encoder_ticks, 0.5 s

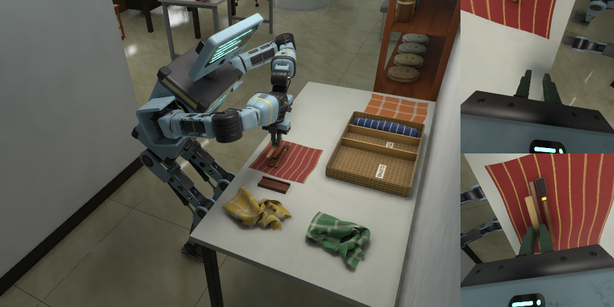R joints 141 14 -101 101 105 -80 -6, 459 -4 870, 0 0 -100, 100 0 0, 11. L joints 144 50 -103 131 101 -83 -11, 397 191 873, 1 0 -100, -100 0 -1, 24. Torso joints 299. Base. Camera 960 -1243 1825, -41 69 -60, 88 47 -7
3649,2207,894,3197,3243,1138,1983,11,3690,2612,873,3534,3200,1102,1919,24,299,0,0,2048

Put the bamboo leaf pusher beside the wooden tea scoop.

3627,2169,870,3163,3224,1167,1985,8,3689,2612,873,3534,3199,1103,1919,24,300,0,0,2048
